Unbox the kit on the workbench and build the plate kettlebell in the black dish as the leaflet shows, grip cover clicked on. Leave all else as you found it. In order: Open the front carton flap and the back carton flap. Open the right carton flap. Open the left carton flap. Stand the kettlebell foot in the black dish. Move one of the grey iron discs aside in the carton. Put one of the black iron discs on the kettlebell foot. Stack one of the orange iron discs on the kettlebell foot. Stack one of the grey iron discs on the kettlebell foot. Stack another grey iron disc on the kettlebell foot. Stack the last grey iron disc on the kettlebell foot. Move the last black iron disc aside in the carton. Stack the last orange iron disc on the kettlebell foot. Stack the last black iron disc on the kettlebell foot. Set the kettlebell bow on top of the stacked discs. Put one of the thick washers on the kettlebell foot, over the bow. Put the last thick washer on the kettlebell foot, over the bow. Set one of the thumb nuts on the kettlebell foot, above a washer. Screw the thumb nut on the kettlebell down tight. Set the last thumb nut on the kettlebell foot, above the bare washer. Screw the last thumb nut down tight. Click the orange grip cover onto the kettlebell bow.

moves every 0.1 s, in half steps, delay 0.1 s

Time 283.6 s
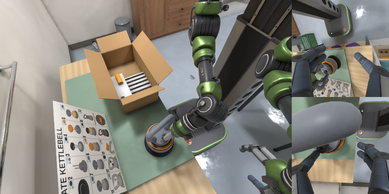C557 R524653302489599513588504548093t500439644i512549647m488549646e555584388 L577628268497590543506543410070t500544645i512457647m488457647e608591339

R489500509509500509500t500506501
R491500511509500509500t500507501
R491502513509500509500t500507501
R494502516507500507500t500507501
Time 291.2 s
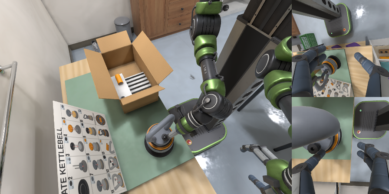C557 R529654305490599512588503547079t500454646i512549647m488549646e557585391 L578628268497590543506543410070t500544645i512457647m488457647e608591338

R480500494t500486499
R480500498502502502500
R478500502t500489498
R480500504506502505500
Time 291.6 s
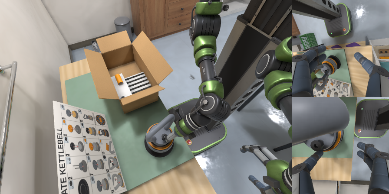C557 R528654302491599510588503548086t500446646i512549647m488549646e556584390 L578628268497590543506543410070t500544645i512457647m488457647e608591339

R481500506506502505500t500496499
R485498505505502507500t500501500
R487500507507502507500t500504500
R489500507507502507500t500506501
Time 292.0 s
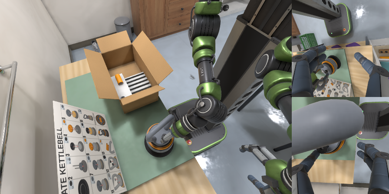C557 R524654302488598513588504548093t500439644i512549647m488549646e555584388 L577628268497590543506543410070t500544645i512457647m488457647e608591339

R489500509509502509500t500506501
R489500511509500509500t500507501
R492500515507500507500t500507501
R494502518507500507500t500507501
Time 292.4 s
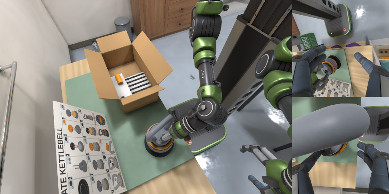C557 R522654303484597518588506548088t500444645i512549647m488549646e555582386 L578628268497590543506543410070t500544645i512457647m488457647e608591339

R498502520507502507500t500507501
R500502520507502507500
R502500520507502507500t500508501
R506500521506500505500
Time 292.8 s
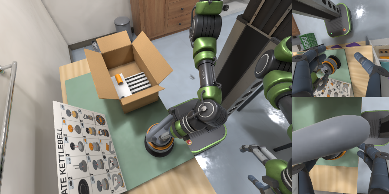C557 R521654305480596522588507548087t500445645i512549647m488549646e555582385 L578628268497590543506543410070t500544645i512457647m488457647e608591339

R508500519t500509500
R510500519504500502500t500509500
R512500517t500510500
R515500515
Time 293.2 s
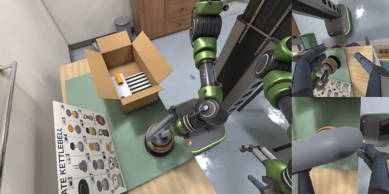C557 R521654308478594525588508548085t500447645i512549647m488549646e556583387 L577628268497590543506543410070t500544645i512457647m488457647e608591339

R517500512
R517500508498498498500t500508501
R520500506
R520500506496498498500t500504500
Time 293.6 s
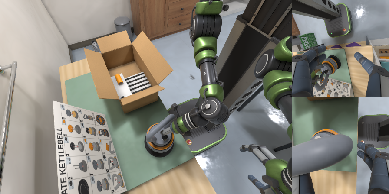C557 R523654310478594526588508547080t500452645i512549647m488549646e556584388 L578628268497590543506543410070t500544645i512457647m488457647e608591339

R518500504496498496500t500501500
R516500502494498495500t500499500
R514498497494498495500t500497500
R514498497492498495500t500496500
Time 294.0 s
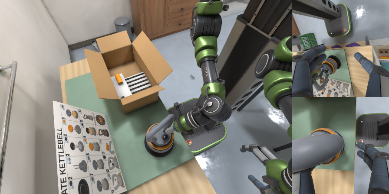C557 R525654311479595524588507547077t500455646i512549647m488549646e557585390 L578628268497590543506543410070t500544645i512457647m488457647e608591338

R515498495493498493500t500495500
R515498495493500493500t500494500
R513498491493500493500t500494500
R509498489493500493500
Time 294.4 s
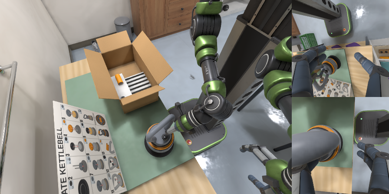C557 R528654310482596520588506547079t500453646i512549647m488549646e557585392 L578628268497590543506543410070t500544645i512457647m488457647e608591338

R507498487493498493500t500494499
R505498486493498493500
R503496486493498493500t500493499
R499496486493500493500
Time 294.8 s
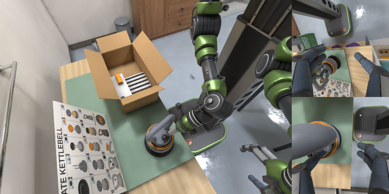C557 R529654308486598516588505547080t500452646i512549647m488549646e557585392 L578628268497590543506543410070t500544645i512457647m488457647e608591338

R495496485492500495500t500492499
R493498485494500495500
R489498485494498497500t500491499
R487498485494498495500t500490499
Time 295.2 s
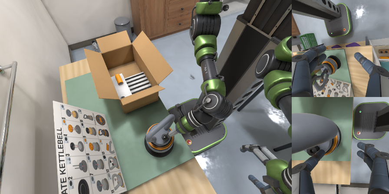C557 R530654306489599513588504547079t500453645i512549647m488549646e557585392 L578628268497590543506543410070t500544645i512457647m488457647e608591338

R485498486t500488499
R483498490498500500500t500487499
R481500492t500485499
R478500494t500484499
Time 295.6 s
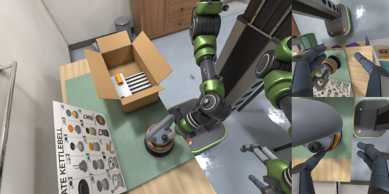C557 R529654304491599511588503547078t500454645i512549647m488549646e556585391 L578628268497590543506543410070t500544645i512457647m488457647e608591338

R476500496502502502500t500484498
R476500502506502505500t500485498
R500500504500500500500t500485498
R504498504500502500500
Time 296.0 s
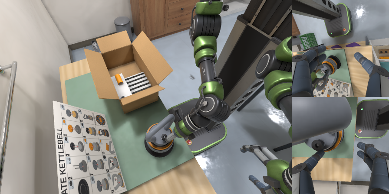C557 R527654302490599511588504548081t500451646i512549647m488549646e556584389 L578628268497590543506543410070t500544645i512457647m488457647e608591339

Rt500485497
Rt500494498
Rt500499499
Rt500503501
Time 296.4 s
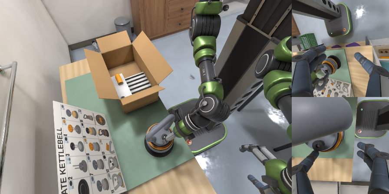C557 R527654302490599511588503548095t500437643i512549647m488549646e556584389 L577628268497590543506543410070t500544645i512457647m488457647e608591339

R500500500t500506501
R488498495504502502500t500508502
R473498489506502505500t500509501
R462498494511502509500t500508501
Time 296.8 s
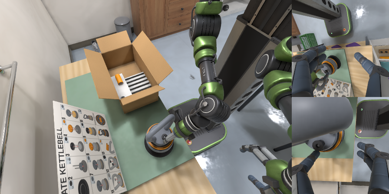C557 R527654302490599512588504547092t500441644i512549647m488549646e556584388 L578628268497590543506543410070t500544645i512457647m488457647e608591339

R460500502511500511500t500507501
R469500505509500509500t500503501
hold
hold
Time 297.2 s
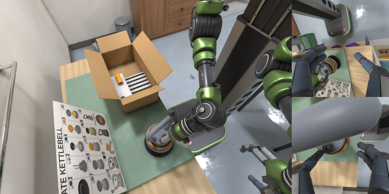C557 R521654301485597518588505547083t500449646i512549647m488549646e554581383 L578628268497590543506543410070t500544645i512457647m488457647e608591339

R500498504
hold
hold
R496498500502490500500t500504500i500496500m500494501
R490496495504482498500
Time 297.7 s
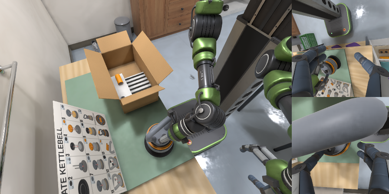C557 R520654301484597518588505547083t500449646i512549647m488549646e554581383 L578628268497590543506543410070t500544645i512457647m488457647e608591339

R487496493504474496500t500504500i500496500m500495500
R486496495504474496500t500504500i500495500m500496500
R488496497504476496500t500504500m500496500
R490496499504480496500t500504500i500495500m500495500
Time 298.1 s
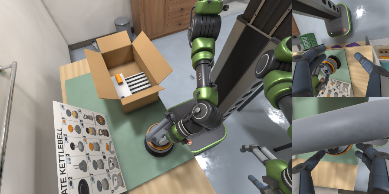C557 R518654300483597519582503557073t500454646i512545647m488543647e553581383 L578628268497590543506543410070t500544645i512457647m488457647e608591339

R490496501502482496500t500504500i500495500m500495500
R490498501502484496500t500505500i500495500m500495500
R492498503502484498500t500505500i500495500m500495500
R492498503502484498500t500505500i500495500m500495500
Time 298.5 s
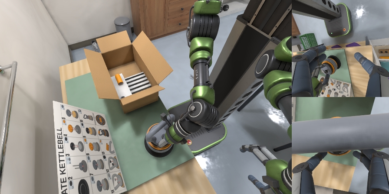C557 R516653300483597519575500566062t500459646i512539647m488538647e552581384 L578628268497590543506543410070t500544645i512457647m488457647e608591339

R492498503502484498500t500505500i500495500m500495500
R492498501502484498500t500505500i500495500m500495500
R492496501502484498500t500505500i500495500m500494500
R492498501502486496500t500506500i500495500m500494500
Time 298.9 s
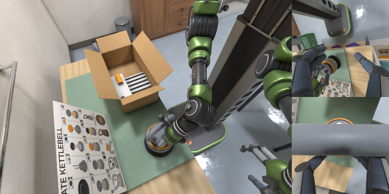C557 R515653300483597519569498572051t500465646i512533647m488532647e552582385 L578628268497590543506543410070t500544645i512457647m488457647e608591339

R494498503502490498500t500506500i500494500m500494500
Rt500506500i500494500m500494500
R500498502t500506500i500494500m500494500
Rt500506500i500494500m500494500
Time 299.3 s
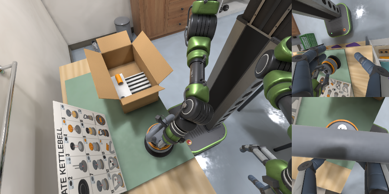C557 R513653300482596520564496577037t500472646i512527647m488525647e551582385 L578628268497590543506543410070t500544645i512457647m488457647e608591339

Rt500506500i500494500m500494500
Rt500506500i500494500m500494500
Rt500506500i500494500m500494500
Rt500504500i500494500m500497500
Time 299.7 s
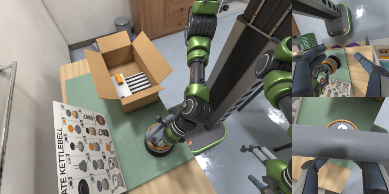C557 R513653300482596520564496577023t500479646i512520647m488519647e551582385 L578628268497590543506543410070t500544645i512457647m488457647e608591339

Rt500501499i500497499m500499499
Rt500513495i500492497m500489496
Rt500523489i500484493m500481492
Rt500525489i500483493m500480492
Rt500521490i500485494m500482493
R502496502498502500500
R502496502498510502500t500521490i500484493
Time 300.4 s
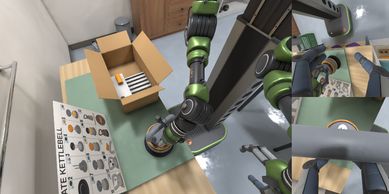C557 R513653299482596520564496577017t500482645i512516646m488517647e551582385 L578628268497590543506543410070t500544645i512457647m488457647e608591339

R502496502496520504500t500522490m500481492
R502496502495530508500i500483493
R502496502493536507500t500525488i500481492m500478491
R502496502493538509500t500528486i500480491m500476489
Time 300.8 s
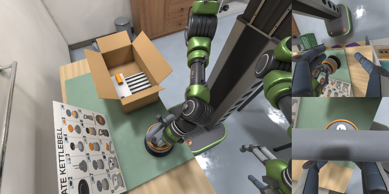C557 R513653300483597520571498571017t500482645i512516646m488517647e551582384 L578628268497590543506543410070t500544645i512457647m488457647e608591339

R502496502491540509500t500528485i500479491
R502496502491540509500
R500496502493540509500
R500496502495528508500
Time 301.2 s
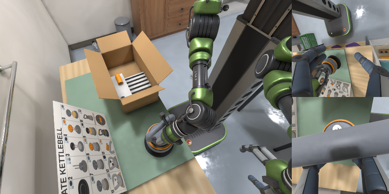C557 R513653300483597520584504554016t500482645i512515646m488516646e552580381 L578628268497590543506543410070t500544645i512457647m488457647e608591339

hold
hold
R500496502498504502500
hold
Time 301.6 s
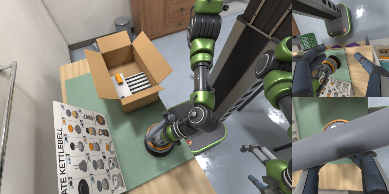C557 R513653300483596520590507544016t500482645i512515646m488517646e552579379 L578628268497590543506543410070t500544645i512457647m488457647e608591339

hold
hold
R502496502500492500500t500515494i500490496m500487496
R502496502502482498500t500499500i500499500m500499500
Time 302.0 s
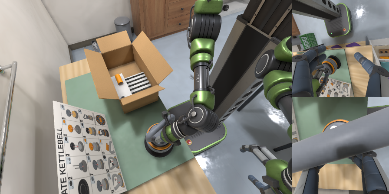C557 R513653300484597520590506543016t500482645i512515646m488517646e552579379 L578628268497590543506543410070t500544645i512457647m488457647e608591339

R502496502504474496500t500499500i500501500m500501500
R502498502504472496500t500498500i500502500m500503500
R502498502504470496500t500498500i500503500m500504500
R502500502505470494500t500496500i500506500m500505500
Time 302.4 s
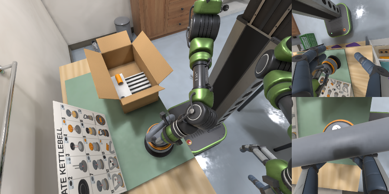C557 R513653300483596520583503555022t500479646i512518647m488519647e552580381 L578628268497590543506543410070t500544645i512457647m488457647e608591339

R502498502505470494500t500496500i500506500
R502500502505470494500t500498500i500504500
R500498504505470494500
R500500504505472494500
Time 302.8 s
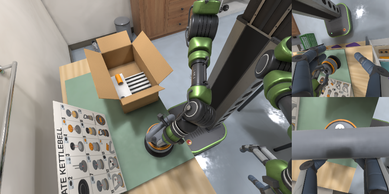C557 R514653299482596520572499569031t500475646i512523647m488523647e551581384 L578628268497590543506543410070t500544645i512457647m488457647e608591339

R500498504503480494500
R502498502
hold
R502498502500498500500
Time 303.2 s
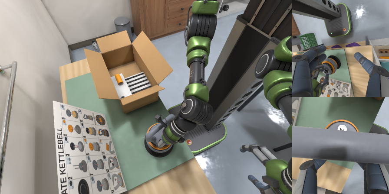C557 R513653300483597520564496576031t500475646i512523647m488524647e551582386 L578628268497590543506543410070t500544645i512457647m488457647e608591339

hold
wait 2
Rt500505500i500495500m500494500
hold
Rt500505500i500495500m500494500
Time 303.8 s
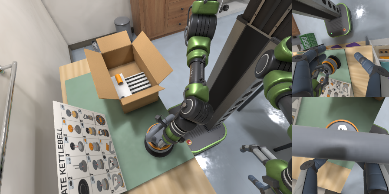C557 R513653300483597520564496577026t500478646i512521647m488521647e551582386 L578628268497590543506543410070t500544645i512457647m488457647e608591339

Rt500501500i500495500m500494500
Ri500495500m500494500
Ri500495500m500499499
Rt500507498i500496499m500495498
R500500500t500518492i500489495m500486494
R500500500498510502500t500523490i500485493m500482493
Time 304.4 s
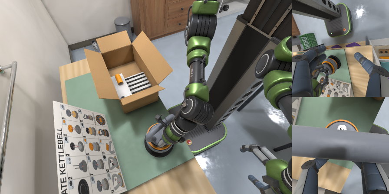C557 R514653300483597520564496577020t500479646i512516647m488517647e551582386 L578628268497590543506543410070t500544645i512457647m488457647e608591339

R500498500496520504500
R502498502493530507500t500520492
R502498502493536507500t500522490i500484493m500480492
R502498502493540509500t500525488i500482492m500478490
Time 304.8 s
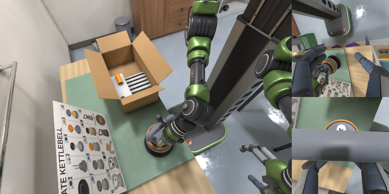C557 R513653300483597520570498571017t500482645i512515646m488516647e551582385 L578628268497590543506543410070t500544645i512457647m488457647e608591339

R500498502493542509500t500527486i500480491m500476489
R500498502493542509500
R500498502491540509500
R500496502493528507500
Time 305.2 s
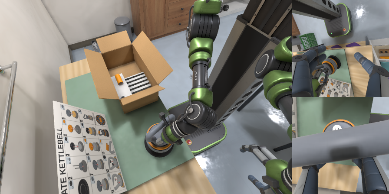C557 R513653300483597520584503554016t500482645i512514646m488516646e552580381 L578628268497590543506543410070t500544645i512457647m488457647e608591339

hold
hold
hold
R500496502500504502500
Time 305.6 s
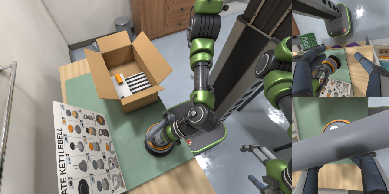C557 R513653300483597520589506544016t500482645i512514646m488516646e552579379 L578628268497590543506543410070t500544645i512457647m488457647e608591339

hold
hold
hold
R506492497t500515494i500490496m500487495
R511484491t500499500i500499500m500499500
